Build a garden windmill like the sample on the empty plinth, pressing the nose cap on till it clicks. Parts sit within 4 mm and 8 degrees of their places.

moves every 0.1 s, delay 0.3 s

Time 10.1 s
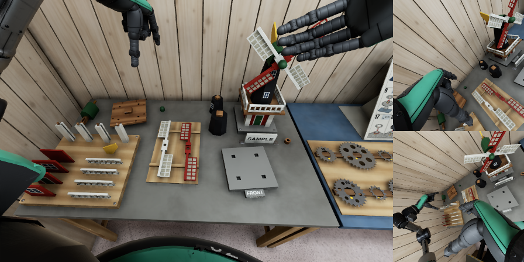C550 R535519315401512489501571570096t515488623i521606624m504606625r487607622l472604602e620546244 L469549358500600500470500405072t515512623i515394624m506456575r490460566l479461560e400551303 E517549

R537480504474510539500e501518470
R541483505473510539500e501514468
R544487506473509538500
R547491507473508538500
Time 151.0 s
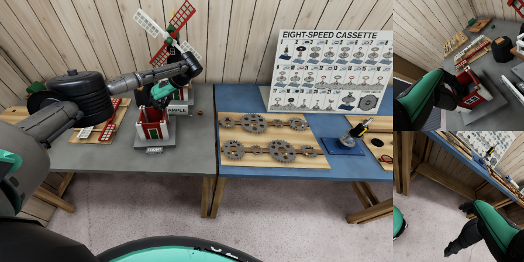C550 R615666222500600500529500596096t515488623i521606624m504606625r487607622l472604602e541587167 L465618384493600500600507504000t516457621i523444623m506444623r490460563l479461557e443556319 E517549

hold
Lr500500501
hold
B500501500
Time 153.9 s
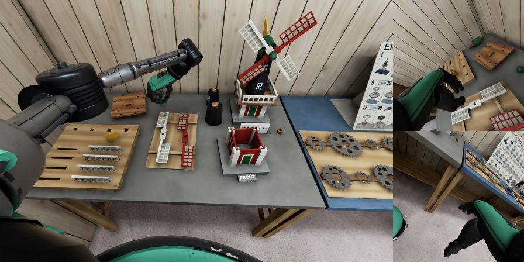C550 R615666222500600500529500596096t515488623i521606624m504606625r487607622l472604602e542587167 L465609384494600500600506504013t515467624i524439626m506439625r490460566l478461559e442553320 E517549

B501518500
B501512500
L502499499
hold
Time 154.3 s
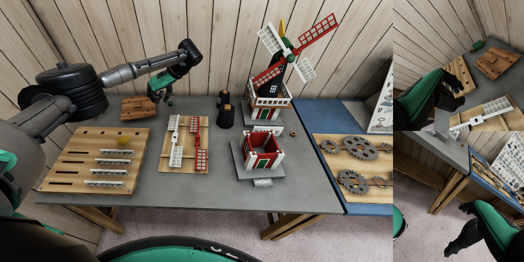C550 R615666222500600500529500596096t515488623i521606624m504606625r487607622l472604602e542587166 L465609384494600500600506504013t515467624i524439626m506439625r490460566l478461559e442553320 E517549

hold
hold
hold
hold
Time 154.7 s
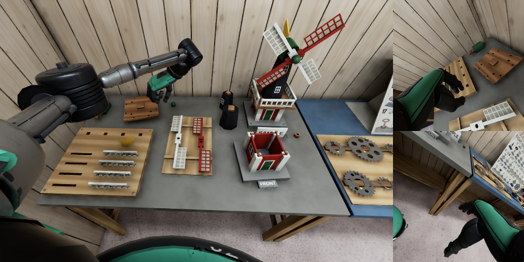C550 R615666222500600500529500596096t515488623i521606624m504606625r487607622l472604602e542587166 L465609384494600500600506504013t515467624i524439626m506439625r490460566l478461559e441553320 E517549

R499501500 L499502500
R500506500e504502496 L500506500e500509500
R501513499e506507493 L501513500e499517501
R500521499e507513493 L501522499e498522502
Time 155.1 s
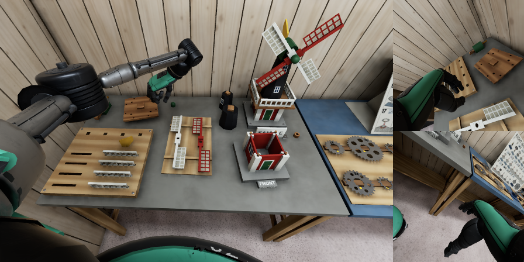C550 R615666222500600500529500596096t515488623i521606624m504606625r487607622l472604602e541587167 L465609384493600500600507504013t515467624i524439626m506439625r490460566l478461559e441553320 E517549

R499526500e507516495 L500526500e498522503
R500524500e506516496 L499525501e498520503
R500521499e504516497 L499522501e498519503
R500519499e503516498 L500519500e497518504
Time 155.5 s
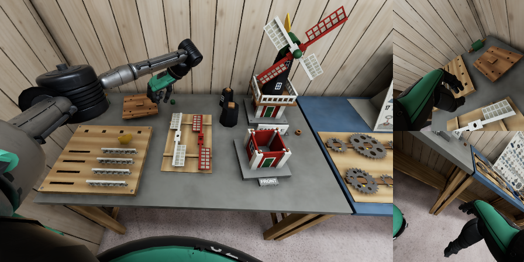C550 R615667222500600500529500596096t515488623i521606624m504606625r487607622l472604602e543584164 L465610383493600500600507504013t515467624i524439626m506439625r490460566l478461559e440554320 E517549

R500519500e503516498 L500519499e497518504
R500520500499500500500e503516499 L500520499499500500500e497518504
R500519500e503516499 L500519500e497518504
R500520500e503516499 L500519501e496518505
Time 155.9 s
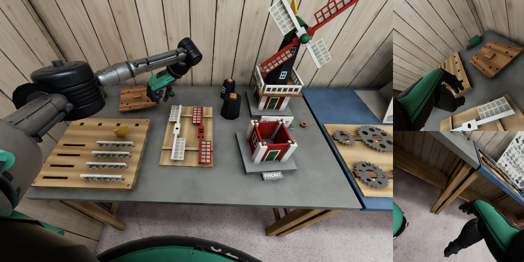C551 R614667219500600500529500596096t515488623i521606624m504606625r487607622l472604602e545582161 L464611382493600500600507504013t515467624i524439626m506439625r490460566l478461559e439553319 E517549

R500521501e503517499 L500521500e495519505
R500522501e503517500 L500521500e495519505
R500518500501500500500e503514499 L500517500e494517505
R500511500e502510498 L499509501501500500500e494513505
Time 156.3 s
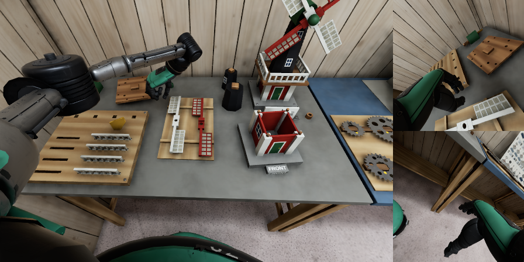C553 R613666217500600499529501596096t515488623i521606624m504606625r487607622l472604602e545579158 L463610379493600499600507504013t515467624i524439626m506439625r490460566l478461559e437551318 E517549

Re502504498 Le496506503
L500499500
L500499499
hold
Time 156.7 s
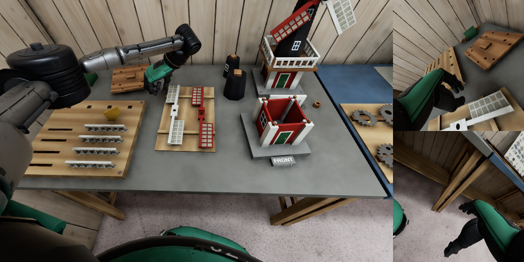C555 R612664214500600500529501596096t515488623i521606624m504606625r487607622l472604602e545575154 L462607376493600499600507504013t515467624i524439626m506439625r490460566l478461559e433548317 E517549

hold
L497492503500502500500t500503500i500497500m500497500
R500501500 L494484507500504500500t500509500i500491500m500491500
L488481513499509499500t500514500i500486500m500486500e490486500
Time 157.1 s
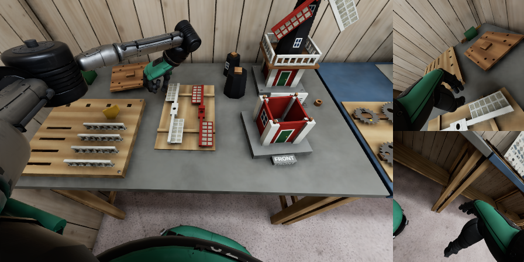C555 R612663214500600500529500596096t515488623i521606624m504606625r487607622l472604602e546574154 L462606376493600500600507504013t515467624i524439626m506439625r490460566l478461559e433548317 E517549

L484485518499514499500t500517500i500483500m500484500e487487499
L481490519500518499500t500513500i500487500m500488500e481488497
L482494518500519499500m500493500
L482496517499519499500
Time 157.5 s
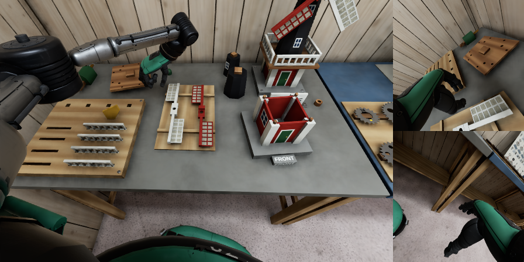C555 R612663214500600500529500596096t515488623i521606624m504606625r487607622l472604602e546574154 L460601379494600500600506498029t515475624i524431626m506431625r490460566l478461559e430545317 E517549

L483498517499519499500
R500500500 L483499517500520499500
L482499518500520499500
L482501517500519499500
